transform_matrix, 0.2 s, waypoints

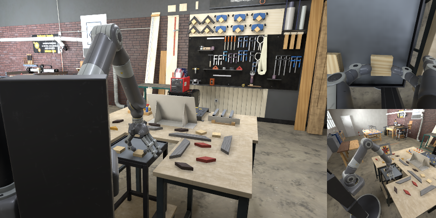R 526 -234 24, -1 -4 -100, -57 -82 4, 47, tips 0 -37 159, 30 113 166, 0 34 162, -30 113 166. Base. Camera -585 -112 543, 95 -22 -24, -22 -97 1
matrix: 0.818 -0.575 -0.006 0.526 -0.574 -0.818 -0.041 -0.234 0.018 0.037 -0.999 0.024; gripper: 0.047; thumb: 0.000 -0.037 0.159; index: 0.030 0.113 0.166; middle: 0.000 0.034 0.162; ring: -0.030 0.113 0.166
base: 0.000 0.000 0.000

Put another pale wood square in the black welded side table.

matrix: 0.818 -0.575 -0.005 0.526 -0.575 -0.817 -0.042 -0.234 0.020 0.037 -0.999 0.021; gripper: 0.045; thumb: 0.000 -0.036 0.159; middle: 0.000 0.033 0.161
